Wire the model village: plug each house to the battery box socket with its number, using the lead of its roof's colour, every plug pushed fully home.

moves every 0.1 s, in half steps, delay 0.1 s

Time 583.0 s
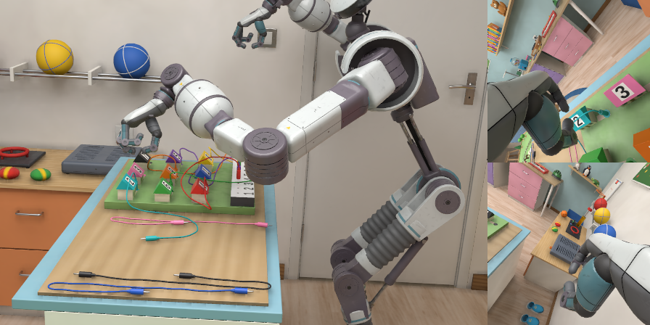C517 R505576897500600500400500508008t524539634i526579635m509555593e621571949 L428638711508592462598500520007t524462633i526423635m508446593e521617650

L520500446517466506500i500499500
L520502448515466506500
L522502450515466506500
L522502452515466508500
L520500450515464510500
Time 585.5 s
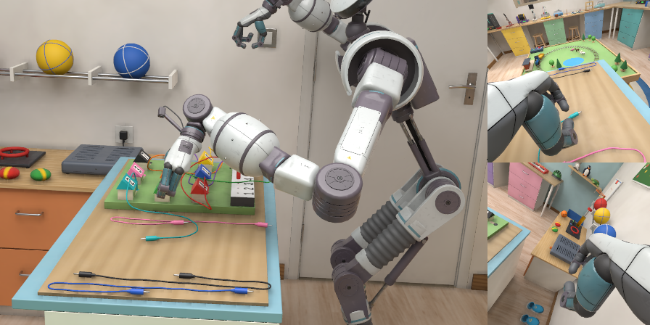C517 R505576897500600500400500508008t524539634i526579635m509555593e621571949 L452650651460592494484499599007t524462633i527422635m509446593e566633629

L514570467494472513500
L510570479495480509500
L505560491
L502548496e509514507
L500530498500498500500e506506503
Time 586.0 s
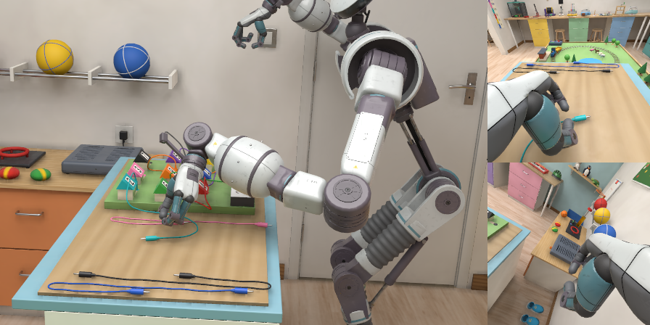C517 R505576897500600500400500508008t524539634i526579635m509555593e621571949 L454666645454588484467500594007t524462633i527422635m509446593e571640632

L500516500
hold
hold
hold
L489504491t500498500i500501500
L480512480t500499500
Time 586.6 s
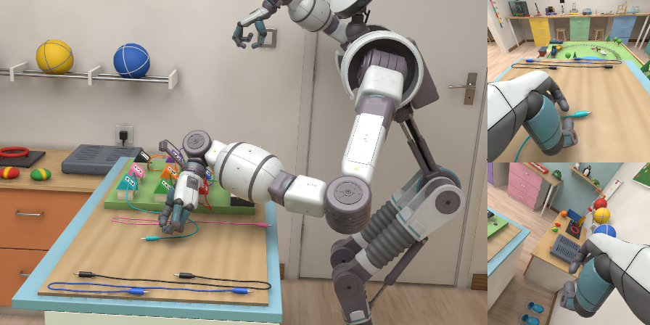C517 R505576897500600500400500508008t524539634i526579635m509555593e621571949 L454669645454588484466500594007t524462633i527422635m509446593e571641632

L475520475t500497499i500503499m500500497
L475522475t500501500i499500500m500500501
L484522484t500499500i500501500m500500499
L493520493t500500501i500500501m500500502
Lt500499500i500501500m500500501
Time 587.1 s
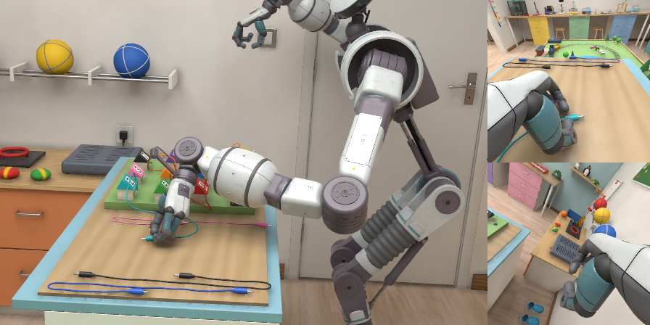C517 R505576897500600500400500508008t524539634i526579635m509555593e621571949 L449674640455588484466500594005t524460633i526423635m509446592e570642633

L500504500t500497499i501503499m500500497
Lt500498499m500501496
Lt500497499
Li500502500m500500496
Lm500500496
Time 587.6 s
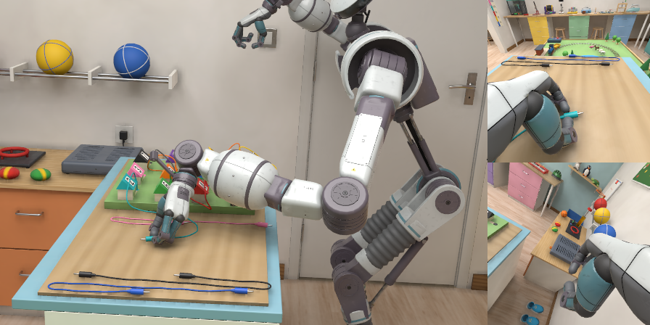C517 R505576897500600500400500508008t524539634i526579635m509555593e621571949 L449675640454588484466500594001t525458632i527426634m509447589e570642634

Lm500500496
Lt499498500i500501500m500500496
Li500502500
Lt499497500m500499497
hold
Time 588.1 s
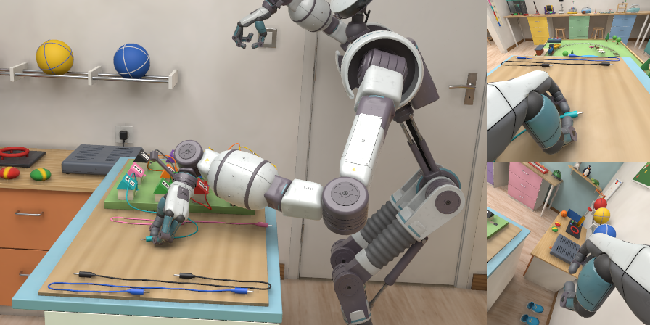C517 R505576897500600500400500508008t524539634i526579635m509555593e621571949 L449675640454588484466500594000t525457632i527428635m509446583e570642634

Li500502499m500499498
Lt500497499
hold
L500498500t500495498i501504498
L500492500t500493498i501506498
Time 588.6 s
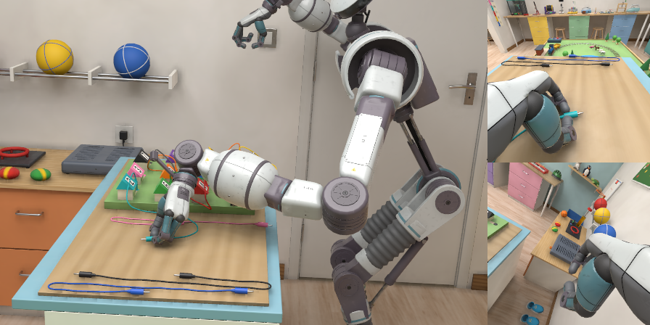C517 R505576897500600500400500508008t524539634i526579635m509555593e621571949 L449675640454588484466500594000t525456632i527428635m509445580e570642634

L500482500t500495498i501505498m500499499e497490492
L502472502t500497499i500503499m500499498e495486491
L505462507500504500500t500498499i500502499m500500499e497484488
L507452513500508498500t501498499e500480486
L510448515501518494500m500500501
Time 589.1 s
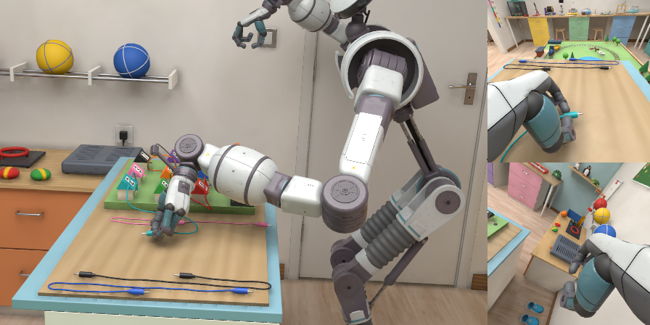C517 R505576897500600500400500508008t524539634i526579635m509555593e621571949 L450669641454588485468500595000t524455633i527428635m509444579e569639631

L510446515501528492500t501497499m500500501
L514458516503536490500i501503499
L514462518503540490500
L514466518501540490500t501496499i501504499e529444457
L514470520501540490500t500497499i500503499m500500499e527442461
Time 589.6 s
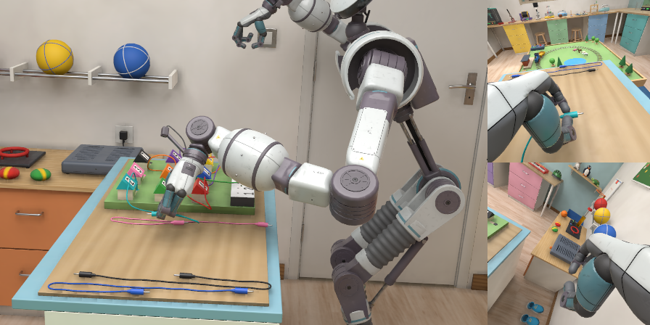C517 R505576897500600500400500508008t524539634i526579635m509555593e621571949 L453658645459591497494500600000t525455633i527428635m509445580e575628622

L512474520501538490500t500496498i500504498e528444463
L512476520499540490500t501495498
L514480520499540490500i501505497
L514480520499540490500t501494497i501506497
L514482520497538490500t501493497
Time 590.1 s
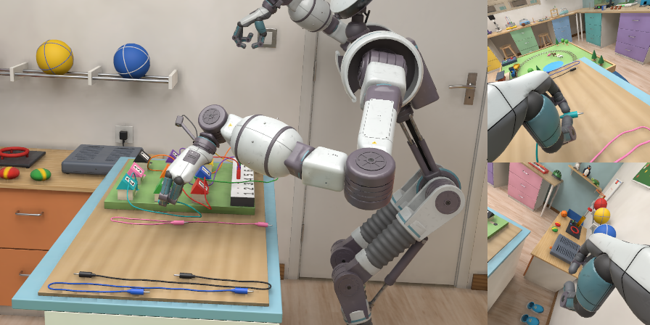C517 R505576897500600500400500508008t524539634i526579635m509555593e621571949 L457652651468594509528501596000t525455633i527429635m509445579e581614614

L512484520497538490500
L512486520497540490500t501494498e519436476
L512486520497540492500t501493497e517426476
L512486520495540491500i501507497
L512488520495538493500
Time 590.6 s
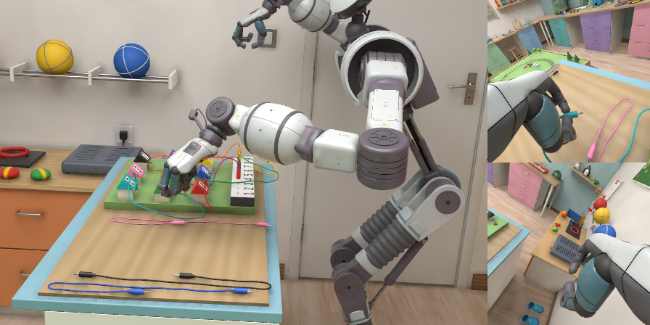C517 R505576897500600500400500508008t524539634i526579635m509555593e621571949 L461648656481597514559500581000t525455633i527429635m509445579e586598608

L512488520493538493500
L512490521493540493500
L510488521493540493500t501494497i501506497m500500499e513484495
L510490519493538493500t501493497e514510500
L512492518493538495500t501494497e518514500
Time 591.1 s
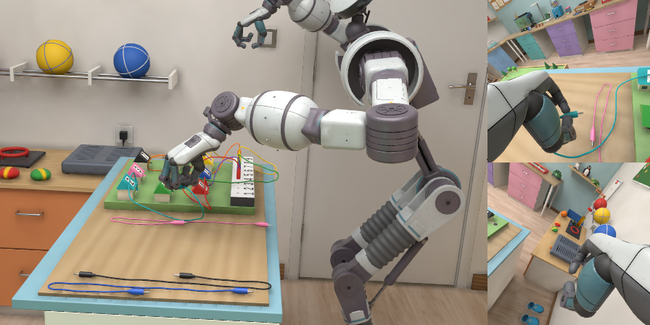C517 R505576897500600500400500508008t524539634i526579635m509555593e621571949 L464646661492599511583500556000t525455633i527429635m509444579e588589606

L512490518493538495500t501496498i501504498e512500499
L512492520491538495500t501497499i501503499m500500501e512502497
L510490521490538497500e508504499
L512492521490540497500i500503499m500500502e510504499
L512492520490540497500e510504499
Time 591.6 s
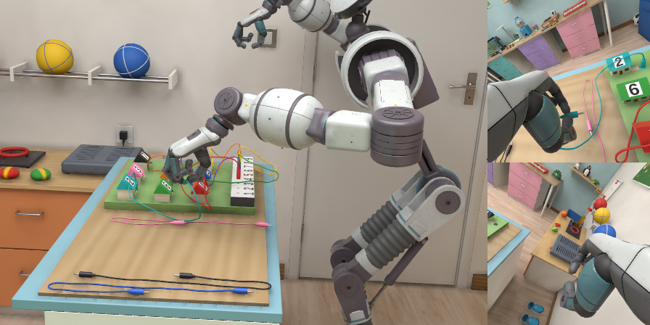C517 R505576897500600500400500508008t524539634i526579635m509555593e621571949 L467643666498600504597500525000t525455633i528428635m509445579e591589606

L512492520490538499500e506502501
L512492520490538499500
L510496517494530499500
L505496509498516500500
L502500502
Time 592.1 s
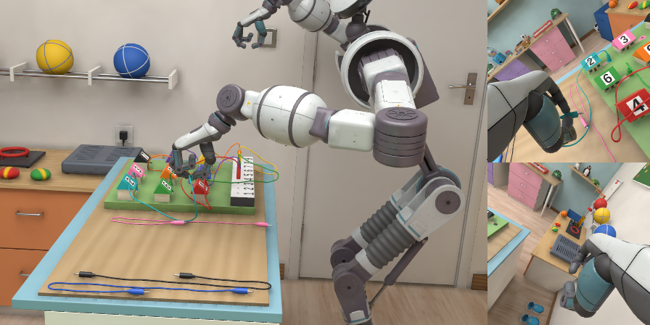C517 R505576897500600500400500508008t524539634i526579635m509555593e621571949 L470642670500600497600500495000t525455633i527428635m509445580e592590606

hold
hold
L503498508496516502500
L508496517492530501500
L514494522490538503500
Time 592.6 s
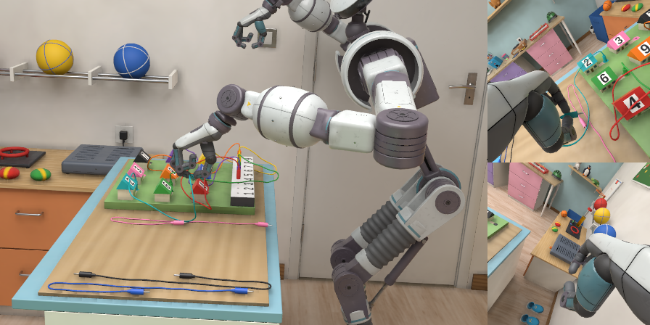C517 R505576897500600500400500508008t524539634i526579635m509555593e621571949 L471641671499600495599500488000t525455633i527428636m509445580e593590606

L514494520490538503500
L514494522490540503500
L514494522490540503500
L514496522492538503500
L514496522491538505500
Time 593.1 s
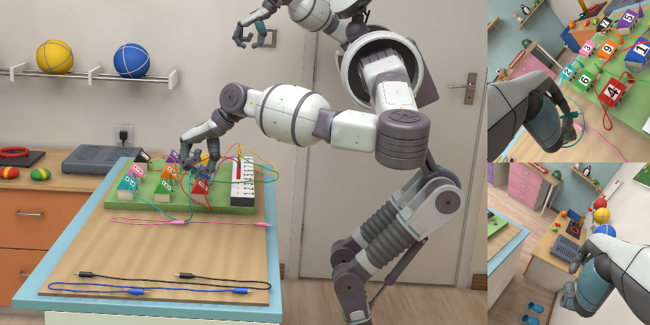C517 R505576897500600500400500508008t524539634i526579635m509555593e621571949 L474640676493599486589500455000t525455633i527428636m509445580e594591606

L514494522491538505500
L514496522491538507500
L514496522493538507500
L515498524493540507500
L515496524495540507500
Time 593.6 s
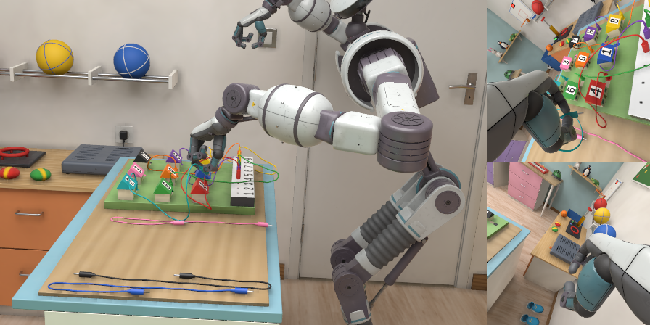C517 R505576897500600500400500508008t524539634i526579635m509555593e621571949 L477639682482597483569500428000t525455633i527428636m509445580e595592606

L515498524495538507500
L516498522495538507500t501495498i501504498m500500499e504496498
L516498522495538507500t501496498e502496498
L515498524495538509500t500496498
L517498524497538510500
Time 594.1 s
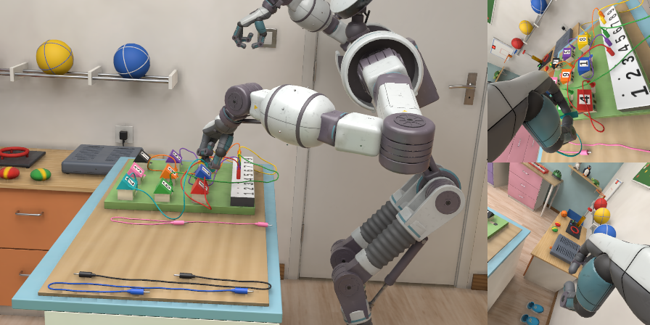C517 R505576897500600500400500508008t524539634i526579635m509555593e621571949 L480638688470594487541500409000t525455633i527428635m509445580e596593606

L517500524497540510500t501495498i501505498
L517500524499540510500i501504498m500500499
L517500526499538510500i501505498
L519500528499538510500t501494497i501506497
L521500529499540510500t500495498i500505498
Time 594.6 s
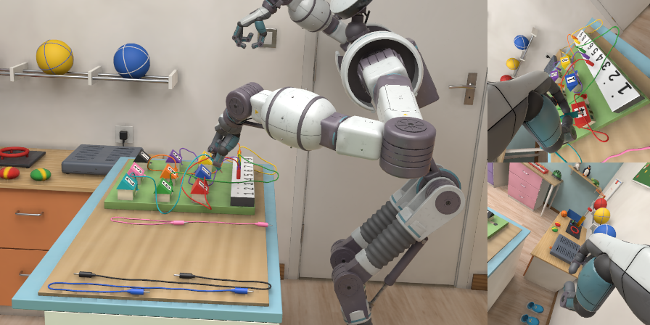C517 R505576897500600500400500508008t524539634i526579635m509555593e621571949 L484638695458591497508500400000t525455633i528429635m509445579e597595606

L521500529501540510500t501494497i501505497
L521500531501538510500t501493497i501506497
L522500533503538508500t501492496i501507496e488486499
L524500535503538508500
L528504537503538508500
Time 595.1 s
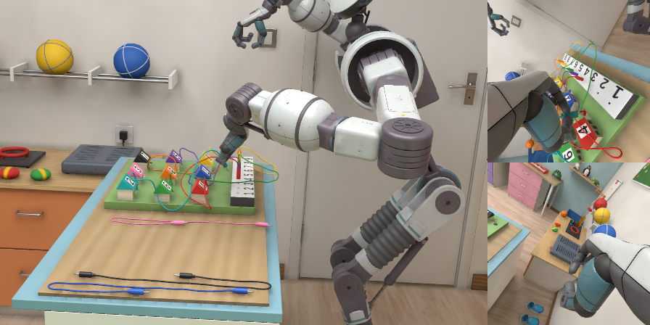C517 R505576897500600500400500508008t524539634i526579635m509555593e621571949 L490637703452587513474500403000t525455633i527429635m509445579e595594606

L531516544503530508500i501507497
L533528548502522504500t501495498i501505498
L526542539i501504498
L517550526500504500500i501505498e488484499
L511550513t501494497i501506497e498500500
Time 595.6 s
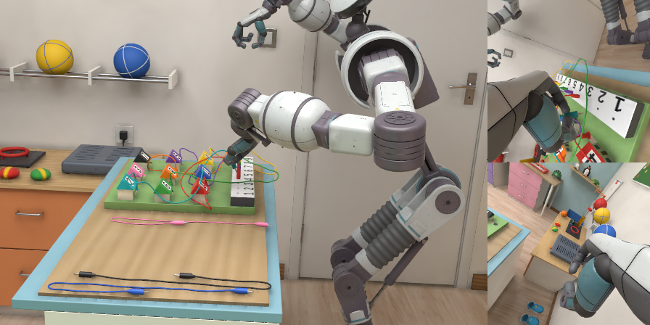C517 R505576897500600500400500508008t524539634i526579635m509555593e621571949 L497644714451584524456499410000t525455633i527429635m509445579e591591606

L504538504t501493497e500506500
L500520500t501492496i501507496e500504500
Lt501494498i501505498
Lt501496499i501503499
Lm500500501
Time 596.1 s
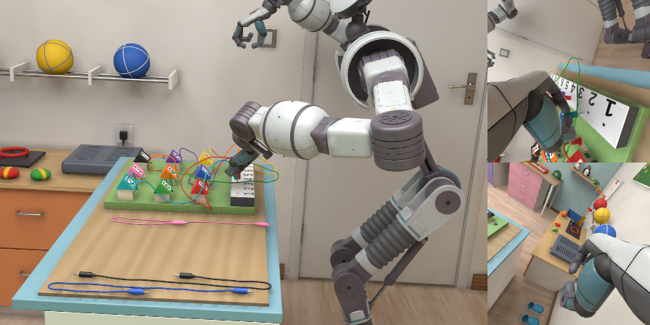C517 R505576897500600500400500508008t524539634i526579635m509555593e621571949 L497650715451584524455500411000t525455633i527429635m509445579e591591606

hold
L502506498m500500502
L504514496
L502518496
L500516502
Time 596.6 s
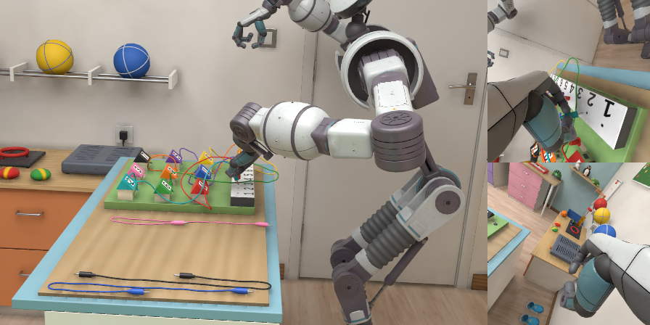C517 R505576897500600500400500508008t524539634i526579635m509555593e621571949 L498652715451584524455500411000t525455634i528428636m509445580e592592606

L497512506
L495508509
L495506507e490500501
L498508504e496500500
L502506498
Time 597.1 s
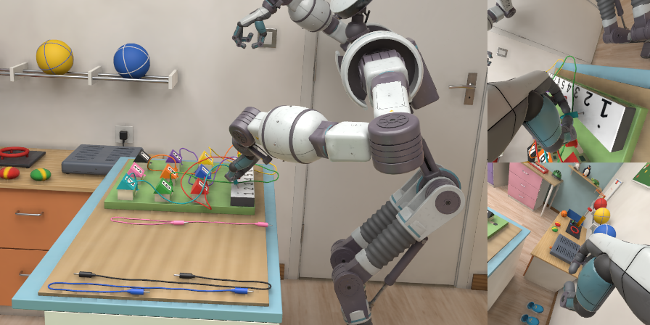C517 R505576897500600500400500508008t524539634i526579635m509555593e621571949 L497655716451584524455500411000t525455634i528428636m509445581e590593606

L504504496
L507502495t501496498i500504498
L509500495t501495497m500500499
L511500493i500505497
L513500493t501494497i501506497e516498498
